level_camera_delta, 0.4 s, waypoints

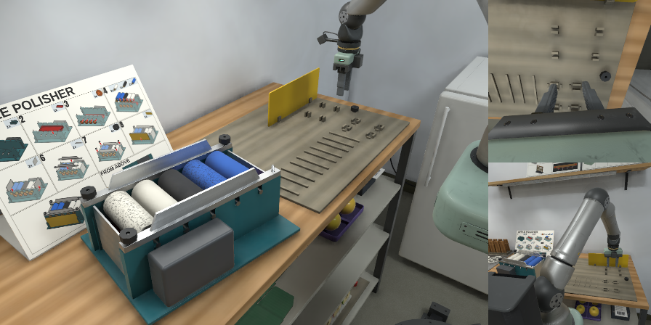R 311 471 1225, 0 100 -1, 51 0 86, 44. Base. Camera 1408, 0 52 86, 100 0 0

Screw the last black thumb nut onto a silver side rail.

R564540568500471500500 B500500500
